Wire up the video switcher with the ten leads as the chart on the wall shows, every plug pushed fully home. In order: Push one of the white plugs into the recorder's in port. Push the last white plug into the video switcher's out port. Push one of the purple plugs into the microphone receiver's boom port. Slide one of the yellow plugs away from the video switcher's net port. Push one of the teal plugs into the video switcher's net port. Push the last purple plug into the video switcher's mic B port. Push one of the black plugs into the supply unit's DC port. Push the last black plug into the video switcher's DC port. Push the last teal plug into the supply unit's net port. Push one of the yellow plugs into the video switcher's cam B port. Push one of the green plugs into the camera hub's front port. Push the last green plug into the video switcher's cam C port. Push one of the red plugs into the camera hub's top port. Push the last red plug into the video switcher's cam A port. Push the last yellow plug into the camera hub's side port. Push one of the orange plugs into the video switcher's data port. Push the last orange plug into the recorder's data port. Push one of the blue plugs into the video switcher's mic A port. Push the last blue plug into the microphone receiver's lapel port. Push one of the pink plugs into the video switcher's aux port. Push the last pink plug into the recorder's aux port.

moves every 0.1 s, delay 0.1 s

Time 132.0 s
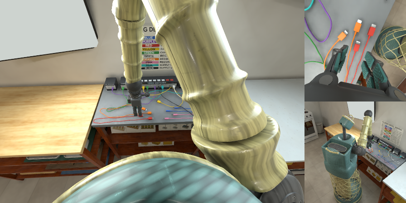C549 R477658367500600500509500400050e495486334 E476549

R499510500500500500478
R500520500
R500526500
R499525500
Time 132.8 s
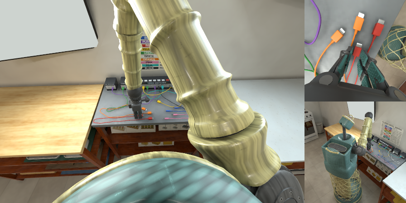C549 R477670367500600500509500400017e491496341 E476549

hold
R500499500
R500492500
R499482501500498500500
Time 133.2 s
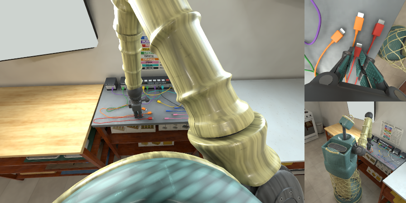C549 R477670367500600500509500400017e491496341 E476549

R495468509500492500500
R490459519500485500500e519474486
R483464533500474500500e522484497
R477476544500464499500e521499512
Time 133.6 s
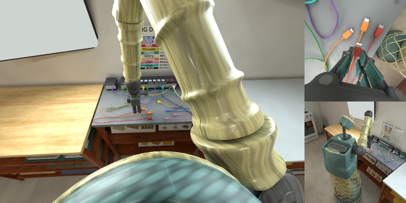C549 R475657371500600500521500402017e497487336 E476549

R474489550500460499500e520512524
R474498551500459500500
R474501551501458500500
R474500551501458500500
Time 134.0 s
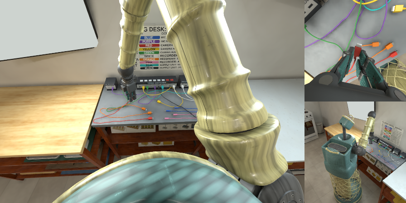C549 R464650392501600500572499431017e506490345 E476549

R474500549501459501500
R475501547501462501500
R481505538501470501500e512531526
R487511527501480501500e507527520
